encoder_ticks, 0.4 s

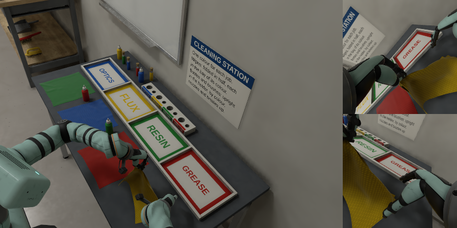R joints 92 57 -85 112 -147 57 -96, 551 -48 85, -3 40 -91, 100 5 -1, 81, tips 13 -11 103, 18 87 105, 3 90 106. L joints 75 45 -43 114 88 -122 106, 545 96 160, 0 0 -100, -100 7 0, 0, tips 16 -42 101, 19 -45 106, 6 -40 102. Torso joints 171. Base. Camera 209 -465 1066, 47 56 -68, 80 -59 7
3099,2699,1084,3324,377,2696,957,81,13,-11,103,18,87,105,3,90,106,2900,2559,1561,3343,3054,658,3253,0,16,-42,101,19,-45,106,6,-40,102,171,0,0,2048

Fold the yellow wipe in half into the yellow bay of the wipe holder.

3056,2692,1101,3305,363,2637,976,81,12,-11,104,18,89,104,4,90,106,2900,2559,1561,3343,3054,658,3253,0,18,-67,84,15,-17,90,4,-34,99,171,0,0,2048
